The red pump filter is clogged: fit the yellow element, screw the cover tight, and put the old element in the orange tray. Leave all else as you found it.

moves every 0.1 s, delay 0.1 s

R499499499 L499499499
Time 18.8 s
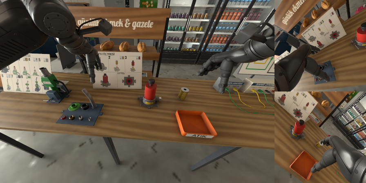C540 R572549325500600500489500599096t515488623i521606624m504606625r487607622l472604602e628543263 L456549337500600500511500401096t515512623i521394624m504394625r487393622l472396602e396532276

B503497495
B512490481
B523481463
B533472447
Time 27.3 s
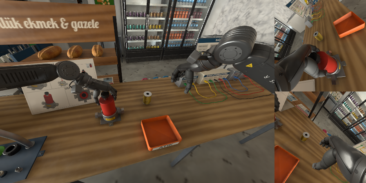C540 R551564338500600500469500595077t515501624i521593625m504593625r488594622l473595607e621546276 L460590336501600500416500445069t515494624i521410625m503410625r488415622l473414609e389527267

L503499498500466501500t504469496i499517500
L503499499500470500500t505466495i499519500m502510499e542449494
L502499499500473501500e542457495
L501499499500473501500i499518499e534472498
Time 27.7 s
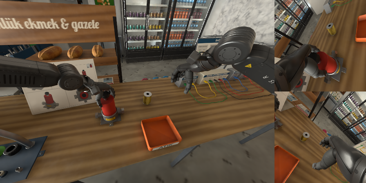C540 R551564338500600500469500595077t515501624i521593625m504593625r488594622l473595607e621547276 L460590336501600500451500413068t513493624i521410625m503410625r488415622l473414609e400507263

R500499499 L502499499500470501500m501511499e526484502
L502499499500467501500e519494507
L502499500501465501500e512503512
L502499501500459501500t507467495m502511499r500504500e509513520
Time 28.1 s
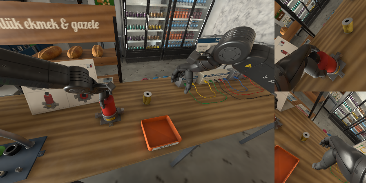C540 R551564338500600500469500595077t515501624i521593625m504593625r488594622l473595607e620546276 L460590336501600500493500400068t514493624i520409625m503410625r488415622l473414609e411499263

L502499501500451501500e512522529
L502499502500446501500e515531535
Re501498499 L502498502500445501500t506468495r500502500e524528534
L501498502500445501500
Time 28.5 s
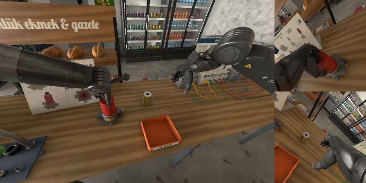C540 R551564338500600500469500595077t515501624i521593625m504593625r488594622l473595607e621546276 L460590336501600500559500419068t515493624i520410625m503410625r487417622l473414609e415507273

L501498502500445501500e539516525
L501498502500445501500
L500498502500446501500t505469496i499518500r500501500
L499498502500445501500
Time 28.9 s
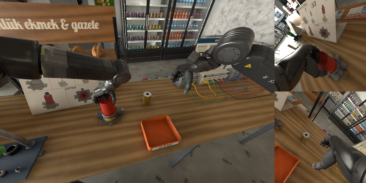C540 R551564338500600500469500595077t515501624i521593625m504593625r488594622l473595607e620546276 L460590337500600500599500485068t515493624i520409625m503410625r487417622l473414609e428515284

L499498502500446500500e525523515
L499498501500455500500
L498498501500466501500t504470495r500504500
L498499501500478501500t503469495i499521499m502512499
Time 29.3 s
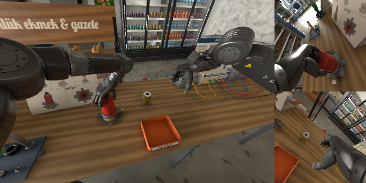C540 R551564338500600500469500595077t515501624i521593625m504593625r488594622l473595607e620546276 L460590337500600500585500552068t516492625i520408625m503409625r487416622l473414609e437523289

L498499500500487500500
L498498500500494500500
Lr500502499
hold
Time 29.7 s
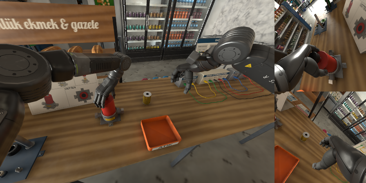C540 R551564338500600500469500595077t515501624i521593625m504593625r488594622l473595607e620546276 L460590337500600500575500566068t516492625i520408625m503409625r487416621l473414609e438526291

hold
L498499500500502500500t501483499i500511501m501507500r500501500
L498499499500503500500t500498500i500501500m500501500r500500501
L499498499500504501500t500501500i500499500m500499500r500499500l500499500e505496498
L499499500500507501500t500501500i500499500m500498500r500498500l500498500
